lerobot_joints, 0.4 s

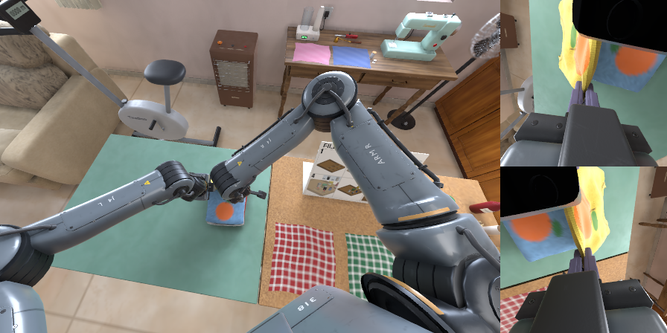R joints 95 13 -121 110 -70 -22 128, 431 -88 966, 30 -12 -95, 81 -49 32, 8. L joints 88 19 -112 98 -55 -19 46, 495 21 966, 28 -16 -95, -81 48 -32, 8. Torso joints 528. Camera 214 -28 1639, 38 -20 -90, -46 -89 0
{"right_j1.pos": 94.6, "right_j2.pos": 13.1, "right_j3.pos": -120.5, "right_j4.pos": 110.2, "right_j5.pos": -69.8, "right_j6.pos": -22.4, "right_j7.pos": 127.6, "right_grip.pos": 8, "left_j1.pos": 87.9, "left_j2.pos": 18.8, "left_j3.pos": -111.7, "left_j4.pos": 98.4, "left_j5.pos": -55.1, "left_j6.pos": -19.0, "left_j7.pos": 45.6, "left_grip.pos": 9, "t1.pos": 527.6}

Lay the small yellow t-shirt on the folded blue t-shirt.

{"right_j1.pos": 93.5, "right_j2.pos": 9.2, "right_j3.pos": -122.6, "right_j4.pos": 110.7, "right_j5.pos": -70.2, "right_j6.pos": -25.3, "right_j7.pos": 132.6, "right_grip.pos": 6, "left_j1.pos": 86.4, "left_j2.pos": 21.1, "left_j3.pos": -113.0, "left_j4.pos": 102.1, "left_j5.pos": -52.5, "left_j6.pos": -23.5, "left_j7.pos": 45.9, "left_grip.pos": 6, "t1.pos": 527.5}
